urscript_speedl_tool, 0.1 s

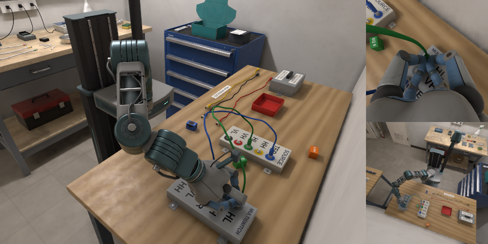R 148 524 381, 68 73 9, -44 50 -75, 1, tips 0 -15 154, 16 0 154, 0 6 157, -10 0 157. Base. Camera 583, 1 58 81, 100 -2 0

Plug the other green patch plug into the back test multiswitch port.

speedl(in_tool([-0.008, 0.008, 0.012, 0.00, 0.00, 0.00]), a=5)
rq_move(255)
set_thumb([0.000, 0.025, -0.025])
set_index([-0.030, 0.000, -0.050])
set_middle([0.000, -0.026, -0.055])
set_ring([0.020, 0.000, -0.055])
set_base([0.000, 0.000, 0.00])
